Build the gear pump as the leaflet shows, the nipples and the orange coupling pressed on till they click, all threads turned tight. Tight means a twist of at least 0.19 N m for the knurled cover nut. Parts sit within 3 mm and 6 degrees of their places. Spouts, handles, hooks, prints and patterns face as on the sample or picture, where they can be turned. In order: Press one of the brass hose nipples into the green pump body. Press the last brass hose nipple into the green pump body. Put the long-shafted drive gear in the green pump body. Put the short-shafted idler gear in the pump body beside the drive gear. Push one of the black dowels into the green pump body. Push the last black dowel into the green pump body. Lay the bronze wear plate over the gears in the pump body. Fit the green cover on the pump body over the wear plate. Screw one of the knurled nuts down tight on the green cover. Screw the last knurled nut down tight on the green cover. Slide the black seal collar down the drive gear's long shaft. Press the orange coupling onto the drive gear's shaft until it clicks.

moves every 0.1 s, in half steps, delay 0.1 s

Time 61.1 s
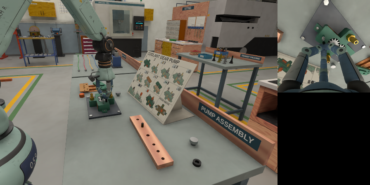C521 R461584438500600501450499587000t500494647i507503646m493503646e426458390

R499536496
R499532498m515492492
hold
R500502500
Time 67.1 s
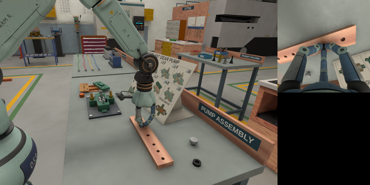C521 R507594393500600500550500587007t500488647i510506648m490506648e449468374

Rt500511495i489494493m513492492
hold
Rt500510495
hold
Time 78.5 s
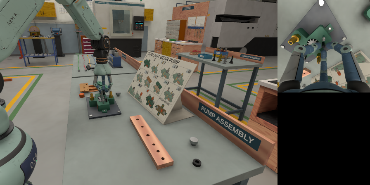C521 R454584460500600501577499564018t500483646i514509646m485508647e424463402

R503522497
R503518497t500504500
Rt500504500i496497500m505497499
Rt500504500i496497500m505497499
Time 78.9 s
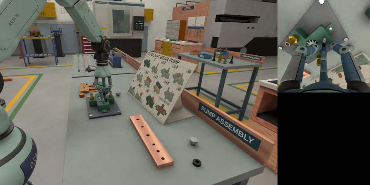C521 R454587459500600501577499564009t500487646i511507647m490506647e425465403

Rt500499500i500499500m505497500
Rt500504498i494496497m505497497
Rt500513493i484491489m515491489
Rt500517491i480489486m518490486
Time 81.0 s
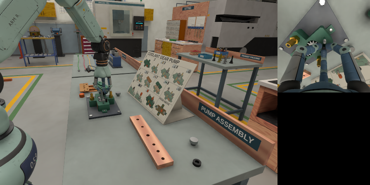C521 R453587459500600500577500564011t500485646i512508646m490506646e425465403

Ri502501500m497502500
Ri502500500m496502500
R502500501t500499500
hold
Rm499501501
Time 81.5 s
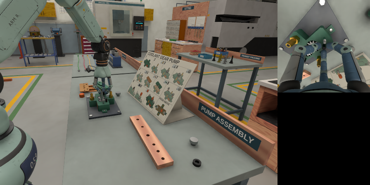C521 R454587460500600500577500564017t500484646i514509646m486508646e425465403

hold
hold
R500486500t500487500i511506500m489506500
R500468500t500475500i522512500m479512500
R500440500t500469500i527516500m473515500
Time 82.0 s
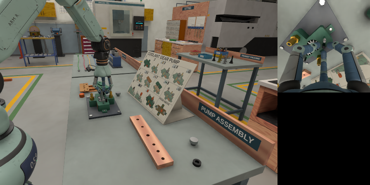C521 R454584460500600500577500564037t500472646i522513647m478513647e424463401

R497422503500494500500t500478500i521512500m479512500
R480430517500466500500
R463456531500436500500
R456482543500420500500
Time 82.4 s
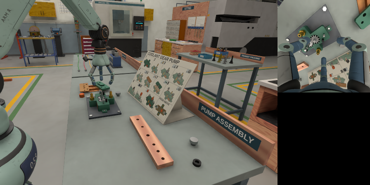C521 R451571462500600501564500577082t500451646i542524647m458524647e420459397

R452502546500414500500
R452510546500414500500
R451512544500412500500
R451510544500412500500
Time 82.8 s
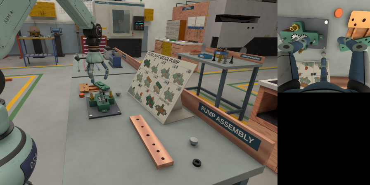C521 R439571473500600500498500600084t500450646i543525647m457525647e416461403

R451512546500412500500
R452510546499412502500
R453512544499414502500
R451512546502412501500
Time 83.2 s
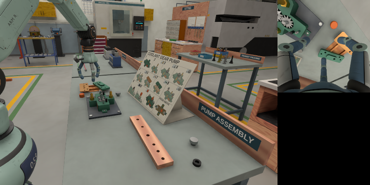C521 R429574483500600499436500577084t500450646i543525647m457525647e412465411

R451510544502414501500
R451510544502414501500
R452514546500412500500
R452524546500414500500
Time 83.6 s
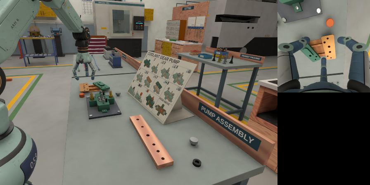C521 R418576493500600500402500522084t500450646i543525647m457525647e408470418

R453536544501418502500
R460552536501430502500
R473562525502450501500
R485554514502472501500
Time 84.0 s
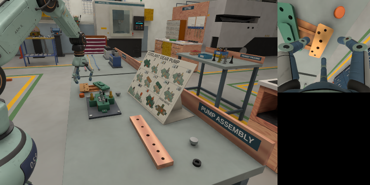C521 R410587501500600500404500471084t500450646i543525647m457525647e404479426

R494536505500490500500
R500518500
R500504500
hold
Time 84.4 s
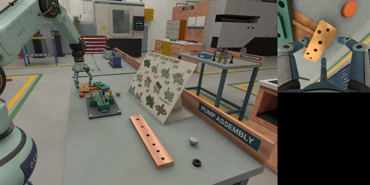C521 R409592501500600500406500466084t500450646i543525646m457525647e404482429

hold
hold
R501512502
R501524504501500498500
R499530504
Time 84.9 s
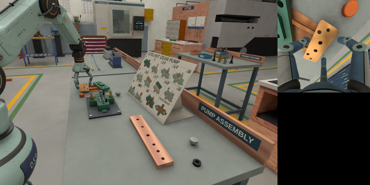C521 R409594502500600500406500467084t500450646i543525647m457525647e404483430

R499528502
R500516500
hold
hold
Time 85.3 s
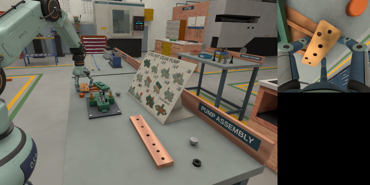C521 R409598502501600500406501467084t500450646i543525646m457525647e404485431

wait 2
Rt500512500i490494500m510494500
hold
Rt500508500i490494500m510494500
R500502500t500505499i497496499m503496499
Rt500511497i491491497m508491497
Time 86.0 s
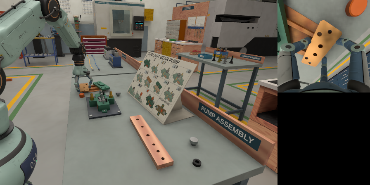C521 R409598502501600500406501467073t500454647i537524647m463524647e404485431

Rt500516496i487488495m513488495
Ri488488496m513488496
Rt500520496i488487496m513487496
Rt500519497i491487498m509487498
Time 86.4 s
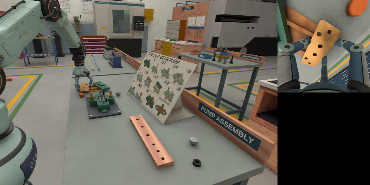C521 R409598502501600500406501467066t500453646i532522645m468522645e404485431

Ri493487498m507487498
Ri494486498m505486498
hold
Ri495486497m504485497
hold
Ri496485497m504486497
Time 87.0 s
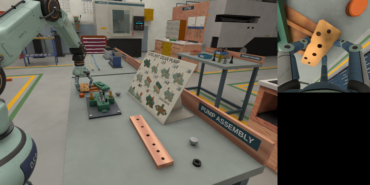C521 R409598502501600500406501467065t500452647i531520646m469520646e404485431

hold
Ri498486498m502486498
Rt500519497i490492497m510492497
R500500500t500518497i491493497m509493497
R500498500m508493497
R500496500t500516498i494491498m505491498
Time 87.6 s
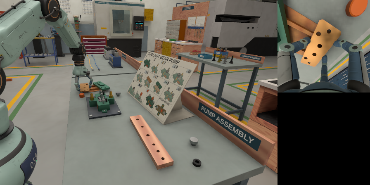C521 R409598502501600500406501467063t500453647i529522645m471522645e404485431

R500492500i496490498
R500490500m504490498
R500492500
R500494500
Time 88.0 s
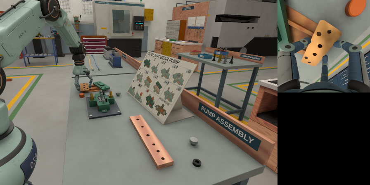C521 R409597502501600500406500467063t500453647i529522645m471522645e404484430

hold
R500494500t500515497i497490498m503490498
hold
hold
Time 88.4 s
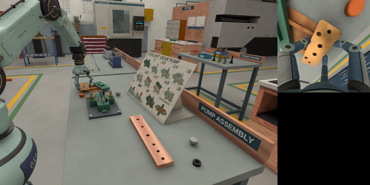C521 R409596502501600500406500467063t500453647i529522645m471521645e404484430

R500492500
R500482500
R501468498i498490499
R501452498
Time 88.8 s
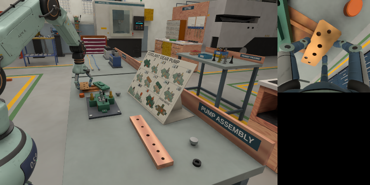C521 R409593502501600500406500467064t500452647i529521645m471521646e404482429

R504436493
R510426486m502491498
R522428469
R534434452
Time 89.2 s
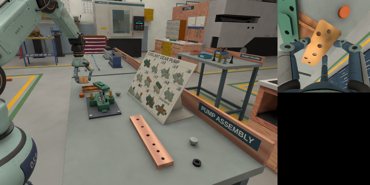C521 R411580500501600500406501466064t500452647i529521646m471521645e405473422

R544456438i495493498m505493498
R551474430
R552488426
R554492425
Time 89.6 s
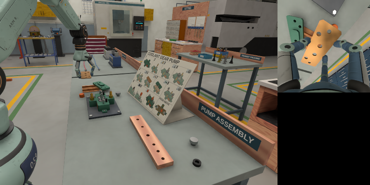C521 R421571486500600500406501467064t500453647i529522645m471522645e409464410

R554496425
R554496425
R555496423
R554496425
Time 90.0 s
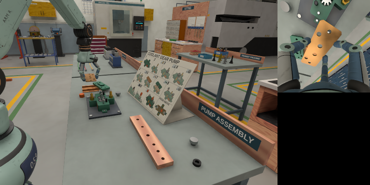C521 R432571469500600500406500467063t500453647i529522645m471522645e413457399

R555496423
R554496425
R551496430i496491498m504491498
R545500436
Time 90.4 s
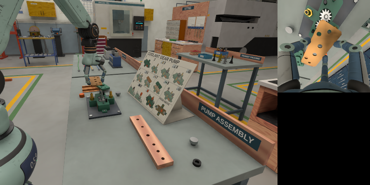C521 R444570452500600500406501467063t500453647i529522645m471522645e416453389

R537510448
R526518464
R515520479
R506514494
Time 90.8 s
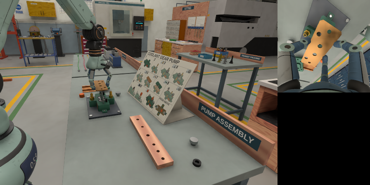C521 R451572443500600500406501467063t500453647i529522645m471522645e417452386

R501508498
hold
hold
hold
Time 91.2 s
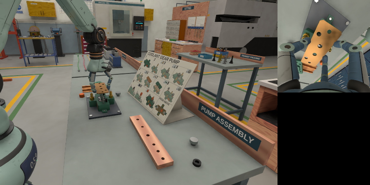C521 R451575442501600500406501467063t500453647i529522645m471522645e418453387

hold
R500500500i497490499
R500502500
R500506500502500499500
R500508500
R500506500
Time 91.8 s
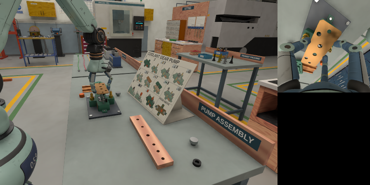C521 R451576442501600501406501467064t500453647i529522646m471522645e419453387

R500506500
R500508500
R500508500
R500506500
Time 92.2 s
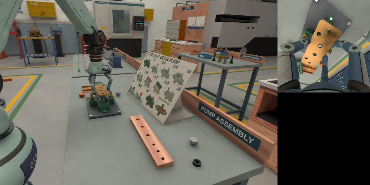C521 R451578442501600501406502467064t500453647i529522646m471522645e419454388

R500506500
R500506500
hold
hold
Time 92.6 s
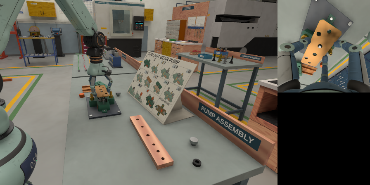C521 R451579442501600501406501467064t500453647i529522646m471522645e420455389

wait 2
R500502500
R500504500
R500508500
R500510500
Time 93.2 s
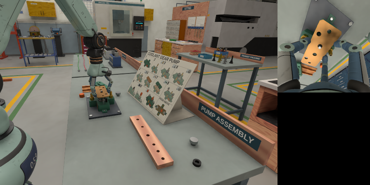C521 R451580442501600501406502467064t500453647i529522646m471522645e420455389

R500510500i496490498m503490498
R500510500
R500510500
R500510500
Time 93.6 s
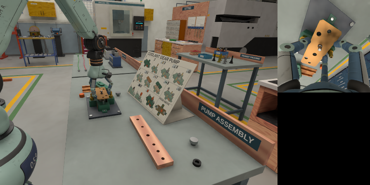C521 R451583442501600501406501467064t500453647i529522646m471522645e421456391

R500510500
R500510500
R500510500
R500508500
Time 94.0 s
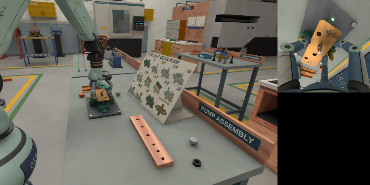C521 R452585442501600501406501467064t500453647i529522646m471522645e422457392

R500510500
R500496500
hold
hold
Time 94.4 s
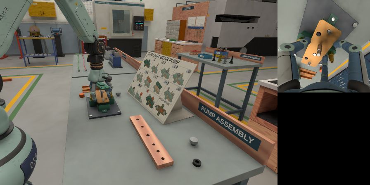C521 R451586442501600501406501466063t500453647i529521645m471522645e422457392

hold
hold
hold
R500494500
R500490500
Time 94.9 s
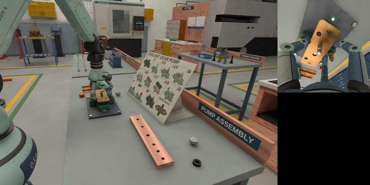C521 R451585442501600501406501467063t500453647i529522645m471522645e422457392

hold
hold
hold
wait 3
R501498498498500499500
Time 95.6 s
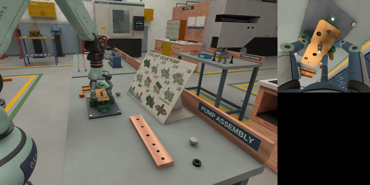C521 R451584442501600501406502467063t500453647i529522645m471522645e422457392

R501502498
R498506499
R500510500
R500510500
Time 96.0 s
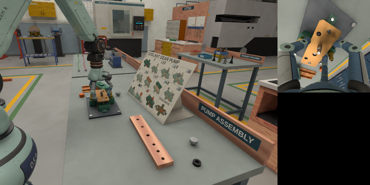C521 R451586442502600500406501467063t500453647i529521645m471522645e422457392

R500510500
R500510500
R500508500
hold
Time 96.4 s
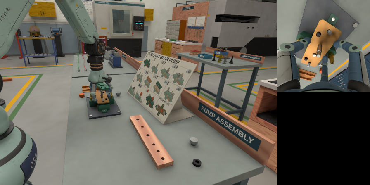C521 R451588442501600500406501466063t500453647i529521645m471522645e423458394

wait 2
Rt500507499i498495499m502495499
Rt500501500i500500501m501500500
Rt500498500i502501500m498501500
Rt500496500i504502500m496502500
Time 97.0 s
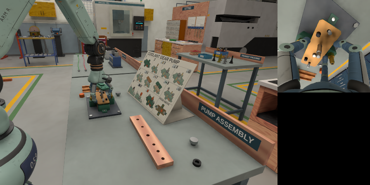C521 R451588442502600500406501467064t500452647i529522646m471522645e423458394

R501498498t500492500i513506500m487506501
Rt500496500i513505501m487505501
R500500500t500499500i511503501m488503501
Rt500502500i506500500
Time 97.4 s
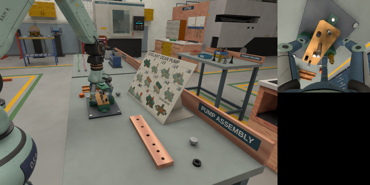C521 R451588442502600500406501467085t500447647i541527647m459527646e423458394

R500494500t500512500i497495500m503495500
R500480500499500502500t500512500i496496500m506495500
R500458500t500503500i496497500m504496500
R500432500t500513497i480489496m519489496
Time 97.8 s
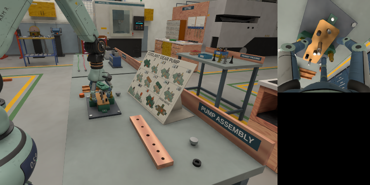C521 R451585442501600500406501467074t500457647i540523647m461523646e422457393

R497422516502498501500t500503500i496498500m504498500
R491432543501494502500t500509499i492495499m509495499
R486458573499490502500t500497502i505503502m495503502
R481490595499488502500t500497501i504502501
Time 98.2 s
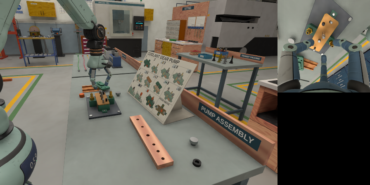C521 R450570448500600501407500464056t500463646i531518646m469518645e418453387

R481510603500488500500
R480516605500488500500i502501500
R479516604500486500500
R478516606502486501500
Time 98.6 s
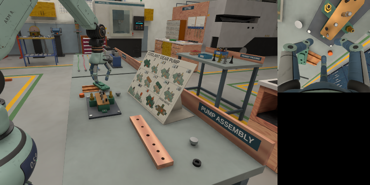C521 R446572471500600499411500455064t500460647i535520647m466520647e419461401

R480514605502486501500
R480514605502486501500
R480516605502488499500
R481518603502488499500
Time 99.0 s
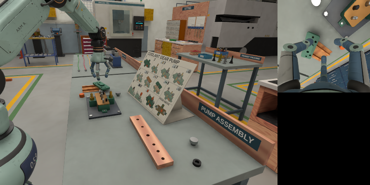C521 R442575494500600499416499446064t500460647i535520647m466520647e418473417

R482528593502488501500
R484544579502490501500
R492550554502494501500
R496540528
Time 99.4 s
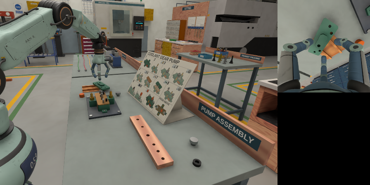C521 R438584513500600499421499439064t500460647i535520647m465520647e416496433

R500524508502498499500
R500510500
hold
hold
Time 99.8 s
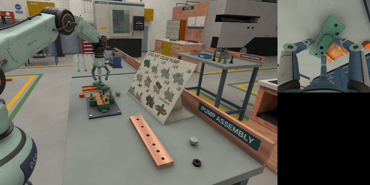C521 R438587514500600500421500438064t500460647i535520647m465520647e416498434

hold
hold
R504508501
R505516504
R503520503
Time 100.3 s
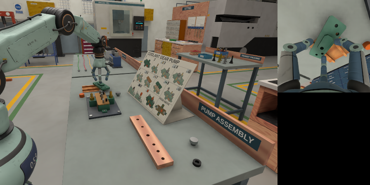C521 R439588515500600500421500438064t500460647i535520647m465520647e416498435

R502520501
R501514498
hold
hold
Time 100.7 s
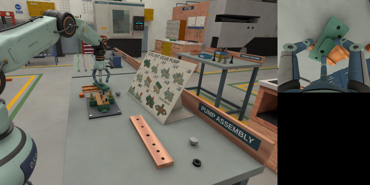C521 R439592515500600500421500438064t500460647i535520647m465520647e417500435

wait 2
Rt500506500i496497500m504497500
hold
Rt500506500i496498500m504497500
Rt500506500i499500500m501499500
